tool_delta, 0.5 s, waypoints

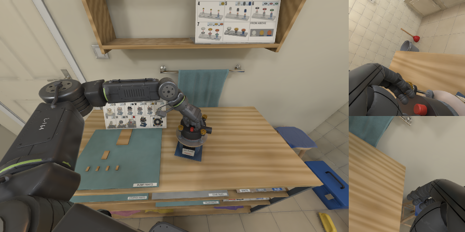R 478 234 146, 0 100 0, 31 0 95, 81, tips 13 -10 103, 18 89 104, 3 90 105, -11 90 102, -24 88 86. L 76 372 347, 10 97 22, -91 0 41, 23, tips 13 -21 105, 20 -57 105, 6 -57 106, -8 -34 56, -18 -33 50. Base. Head 18 42. Camera 617, 0 67 74, 100 0 0

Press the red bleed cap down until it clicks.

R500500500500500500500 L499501496500500500489t500494500i500505500m500506500l500500501
